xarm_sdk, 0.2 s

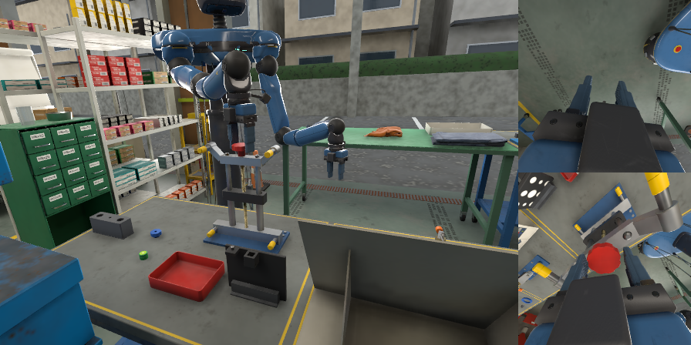R 741 -94 1049, 0 0 -100, -92 -40 0, 64. L 471 397 801, 3 2 -100, -89 -46 -3, 44. Base. Camera 1529 -276 1231, -91 27 -31, 29 95 -4
right.set_servo_cartesian([741.0, -94.0, 1049.1, 180.0, 0.0, -66.5])
right.set_gripper_position(579)
left.set_servo_cartesian([471.0, 397.2, 801.2, -178.1, 0.0, -62.7])
left.set_gripper_position(396)
base.move(0.0, 0.0, 0.0)

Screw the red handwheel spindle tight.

right.set_servo_cartesian([740.2, -94.2, 1048.9, 180.0, 0.0, -40.1])
left.set_servo_cartesian([471.0, 397.3, 801.2, -178.1, 0.0, -62.7])
base.move(-0.1, 0.1, 0.0)
